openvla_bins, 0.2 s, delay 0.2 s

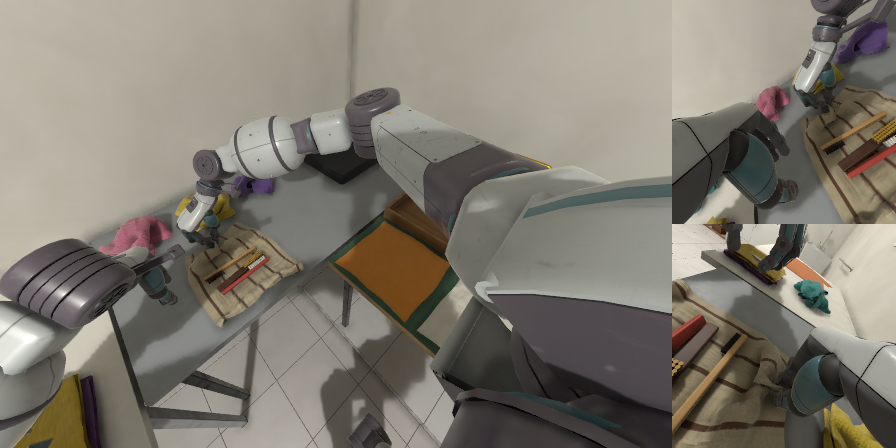R -405 55 723, 0 67 74, -74 50 -45, 0, tips 21 46 154, 30 63 155, 6 60 154. L -385 146 504, 0 66 75, 71 53 -47, 40, tips 21 -27 153, 30 -88 155, 6 -88 154. Base. Head -45 48. Camera 1409, 0 -67 -74

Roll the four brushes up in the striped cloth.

129 126 124 128 125 128 0 128 128 128 128 128 128 128 128 128 128 128 128 128 128 128 87 128 128 128 128 128 128 128 128 128 128 128 128 128 128
